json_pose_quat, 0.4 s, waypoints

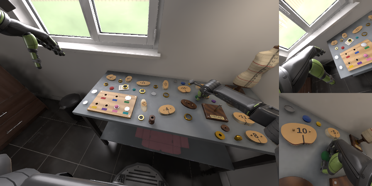R 640 -373 -4, 0 1 -100, 87 -49 0, 20, tips 17 22 106, 17 70 107, 6 44 68, -10 40 60, -21 40 55. L 424 419 361, 0 0 -100, -100 0 0, 96, tips 15 12 123, 21 -106 124, 4 -106 125, -13 -107 122, -28 -104 102. Base. Head 7 45. Camera 103 11 530, 70 9 -70, 13 -99 0
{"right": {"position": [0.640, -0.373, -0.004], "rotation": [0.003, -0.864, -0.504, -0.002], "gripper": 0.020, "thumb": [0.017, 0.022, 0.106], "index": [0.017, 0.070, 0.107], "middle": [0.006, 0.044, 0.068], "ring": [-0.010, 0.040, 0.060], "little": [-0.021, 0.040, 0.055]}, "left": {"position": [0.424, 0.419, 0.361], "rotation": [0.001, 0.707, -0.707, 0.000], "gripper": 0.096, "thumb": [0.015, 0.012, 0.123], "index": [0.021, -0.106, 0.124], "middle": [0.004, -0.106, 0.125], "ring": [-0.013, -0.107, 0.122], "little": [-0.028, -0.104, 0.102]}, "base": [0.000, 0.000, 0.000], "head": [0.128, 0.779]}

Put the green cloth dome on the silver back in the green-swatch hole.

{"right": {"position": [0.639, -0.364, 0.030], "rotation": [0.002, -0.852, -0.523, -0.004], "gripper": 0.005, "thumb": [0.017, 0.026, 0.105], "index": [0.018, 0.066, 0.107], "middle": [0.006, 0.044, 0.064], "ring": [-0.010, 0.040, 0.058], "little": [-0.021, 0.041, 0.052]}, "left": {"position": [0.424, 0.418, 0.361]}}
